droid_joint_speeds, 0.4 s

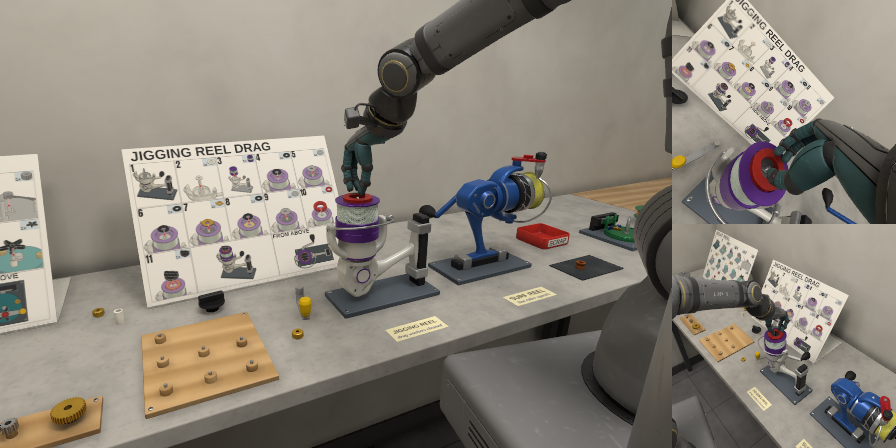R joints -49 4 -21 112 -19 28 33, 467 203 216, 1 3 -100, 98 17 2, 17, tips 13 26 103, 20 56 105, 5 56 104. Torso joints 528. Base. Camera -198 400 390, 92 -22 -33, -23 -97 -1

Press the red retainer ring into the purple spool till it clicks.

[-0.02, -0.02, 0.01, 0.03, -0.05, 0.00, 0.06, 0.69, -0.006, -0.052, 0.017, 0.003, 0.024, 0.006, 0.000, 0.026, 0.009, 0.000, 0.000, 0.000, 0.000]
